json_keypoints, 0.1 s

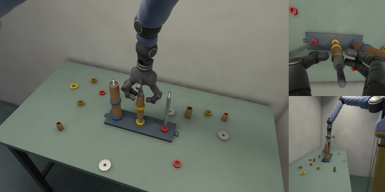R 148 -798 186, 6 4 -100, 87 49 7, 42, tips 0 -33 159, 15 31 160, -15 31 160. Base. Camera -330 -358 859, 51 -49 -71, -68 -74 2
{"arm": {"points": [141.6, -801.9, 305.8, 121.8, -812.6, 184.0, 175.2, -782.4, 188.1], "thumb": [0.0, -32.9, 158.5], "index": [15.2, 30.9, 160.0], "middle": [-15.2, 31.3, 160.2]}, "base": [0.0, 0.0, 0.000]}

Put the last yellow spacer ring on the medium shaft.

{"arm": {"points": [141.8, -802.1, 338.9, 121.5, -813.1, 217.0, 175.8, -782.3, 221.3], "thumb": [0.0, -33.2, 158.7], "index": [15.2, 31.3, 159.8], "middle": [-15.2, 32.4, 160.4]}}
